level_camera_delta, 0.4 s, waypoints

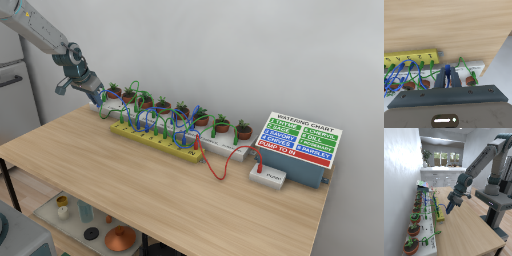R -329 500 1023, 21 90 39, -87 -1 49, 13. Base. Camera 625, 2 51 86, 100 -4 0

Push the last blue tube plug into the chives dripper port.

R531512606523480490488 B500500500
